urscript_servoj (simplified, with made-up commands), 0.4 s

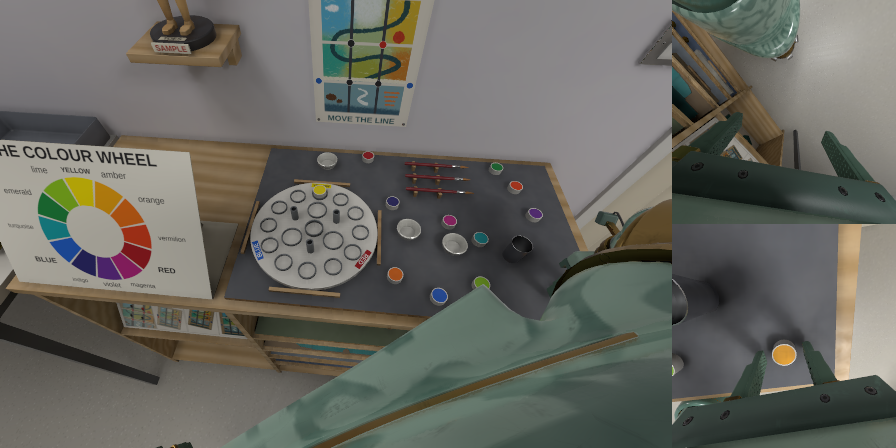R joints -38 19 55 112 83 -117 -148, 82 -556 853, 0 0 -100, -51 -86 0, 50. L joints -24 14 -5 107 36 -85 43, 223 275 705, 10 -2 -99, -16 99 -4, 110. Torso joints 402. Base. Head -30 55. Camera 107 -36 1428, 50 -29 -82, -50 -87 0
right: servoj([-0.6633, 0.3267, 0.9682, 1.9471, 1.4467, -2.0366, -2.5862])
right: rq_move(138)
left: servoj([-0.4183, 0.2492, -0.0819, 1.8749, 0.6203, -1.4912, 0.7492])
left: rq_move(0)
set_torso([0.402])
set_base([0.000, 0.000, 0.0000])
set_head([-0.5250, 0.9611])

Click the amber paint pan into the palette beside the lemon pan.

right: servoj([-0.6606, 0.3255, 0.9658, 1.9435, 1.4409, -2.0318, -2.5907])
set_base([0.000, 0.000, -0.0003])
set_head([-0.5232, 0.9609])
